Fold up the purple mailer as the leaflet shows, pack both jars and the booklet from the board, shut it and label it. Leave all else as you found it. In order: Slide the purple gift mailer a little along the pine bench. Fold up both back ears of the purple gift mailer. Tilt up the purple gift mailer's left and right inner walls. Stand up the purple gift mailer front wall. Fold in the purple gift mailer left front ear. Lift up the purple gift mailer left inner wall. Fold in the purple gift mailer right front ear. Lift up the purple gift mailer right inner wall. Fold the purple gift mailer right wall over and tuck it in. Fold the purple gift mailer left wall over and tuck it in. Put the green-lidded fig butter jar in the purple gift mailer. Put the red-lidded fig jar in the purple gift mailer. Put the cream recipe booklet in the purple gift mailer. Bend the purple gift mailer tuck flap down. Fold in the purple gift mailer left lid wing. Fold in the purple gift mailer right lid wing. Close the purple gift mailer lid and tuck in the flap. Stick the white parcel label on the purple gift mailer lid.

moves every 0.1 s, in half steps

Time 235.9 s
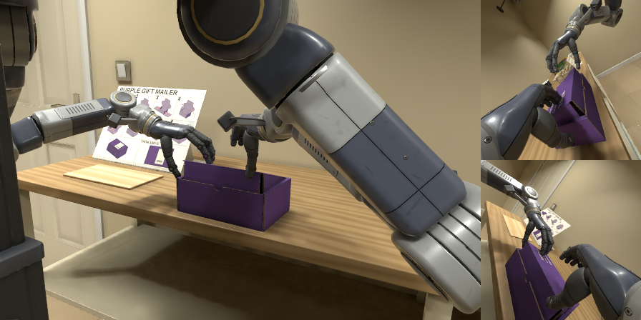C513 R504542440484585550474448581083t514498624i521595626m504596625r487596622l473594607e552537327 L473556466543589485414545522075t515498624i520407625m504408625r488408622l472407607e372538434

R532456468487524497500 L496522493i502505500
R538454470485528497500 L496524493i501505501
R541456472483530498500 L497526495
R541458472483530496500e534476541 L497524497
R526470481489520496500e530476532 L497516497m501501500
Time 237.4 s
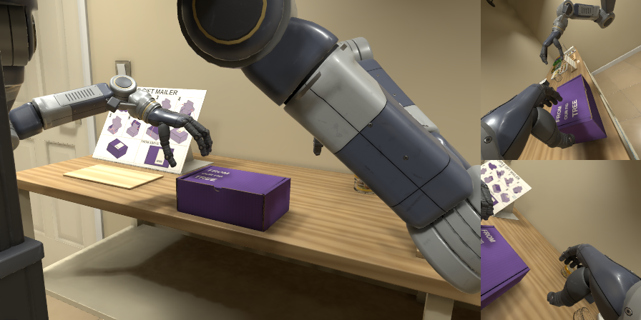C513 R542531439504592540510460591071t515506625i521591625m504592625r487590622l473589609e556533329 L470549467537592486411539525074t515498624i521409626m504409625r488408622l472407607e370532439

R600512532503516497500t500503500i500495500m500495500r500495500 L504474526510508533500
R602512532503516497500t500504500i500495500m500495500r500495500l499496500e513488511 L506476525508510535500
R599510530504516499500t500504500i500495500m500495500r500496500e515484513 L504478526510510535500
R599510528504516499500t500504500i500495500m500495500r500495500l500495500 L504478526510510533500t500499500m500501500r500501500l500501501
R597510529504514499500t500504500i500495500m500495500r500496500 L504480524510510533500
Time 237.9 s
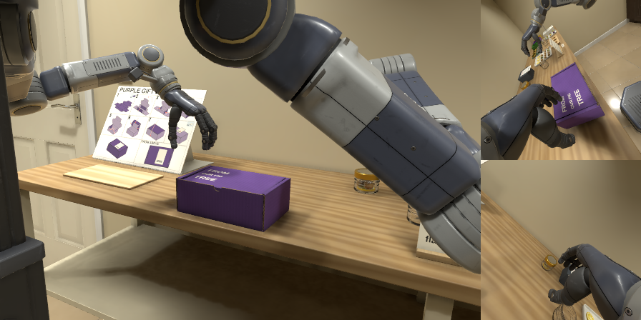C513 R573535449512591541524458587056t515512625i521582625m504582625r487581622l473582609e559530332 L470542476501600493407503536073t515497624i521409626m504409626r488408622l472407608e378512458

R598510531504516499500t500504500i500495500m500495500r500495500l500495500 L504480524510510533500
R600510532503516497500t500504500i500495500m500495500r500496500 L504486516507506523500
R598510533503516497500t500504500i500495500m500495500r500495500l500495500 L501494504
R598510531504516499500t500504500i500495500m500495500r500496500e521476538
R596508531504516499500t500504500i500495500m500495500r500495500l500495500
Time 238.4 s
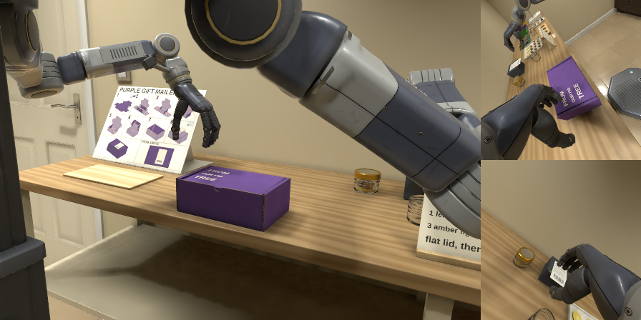C513 R601538458518589541537455582042t515518625i521574626m504574625r487574622l473576609e564525340 L471540479487599498409489539073t515497624i521409626m504409626r488409622l472408608e385503464

R598508531503516497500t500504500i500495500m500495500r500496500
R596510531503514497500t500505500
R562508520503510497500t500501500i500499500m501500500
R522500507t500506499i500496499m500499500
Rt500501500i500499500m500499500
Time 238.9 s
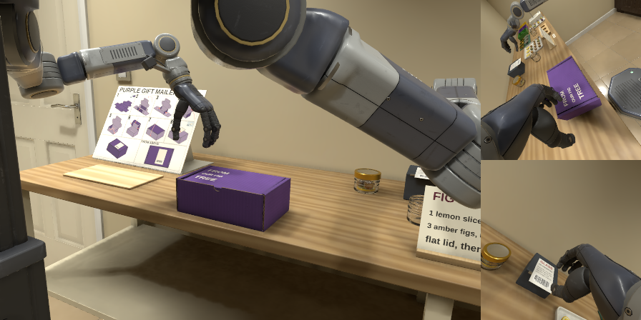C513 R618540463523588541543453577033t515523624i521570625m504571625r487571622l473573609e567520350 L471540479487599498409489539073t515497624i521409626m504409626r488409622l472408608e385503464

R495496497t500506499i500497500m500498500
R495500497500500500500t500499500i500501500m500499500 L498498499
R498500499t500499500m500501500
R500510502502500500500t500497500i500503500
R505534513507500496500
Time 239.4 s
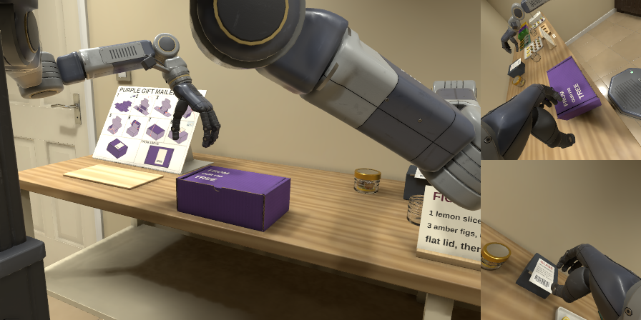C513 R619542464523588542543452576032t515523624i521570625m504570625r487571622l473573609e566521350 L471540479488599498409489539073t515497624i521409626m504409626r488409622l472408608e385503464

R509554521511500493500m500501500r500501500l500501500
R509562522513500493500i500501500e488516519
R508560519511500493500e494506520
R508552515507500496500e499498521
R505540511e501494520
